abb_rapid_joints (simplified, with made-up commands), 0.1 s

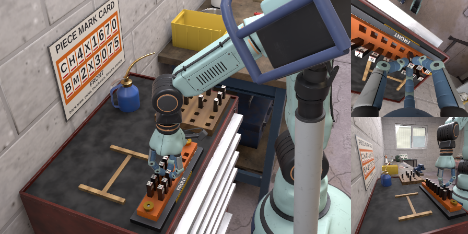R joints -24 -7 125 -2 53 -67, 292 138 102, 0 4 -100, -3 100 4, 11, tips 0 -11 146, 13 8 146, -12 7 146. Torso joints 266. Base. Camera -55 838 933, 32 -70 -64, -92 -40 -2
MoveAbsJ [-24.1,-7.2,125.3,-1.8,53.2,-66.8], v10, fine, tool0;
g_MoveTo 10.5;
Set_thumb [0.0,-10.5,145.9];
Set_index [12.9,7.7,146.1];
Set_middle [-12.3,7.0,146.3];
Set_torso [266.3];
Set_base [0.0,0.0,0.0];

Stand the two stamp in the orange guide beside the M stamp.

MoveAbsJ [-24.1,-6.7,125.9,-1.8,52.0,-66.8], v50, fine, tool0;
g_MoveTo 0.0;
Set_thumb [0.0,-9.3,145.5];
Set_index [3.1,5.1,142.2];
Set_middle [-2.4,5.5,142.1];
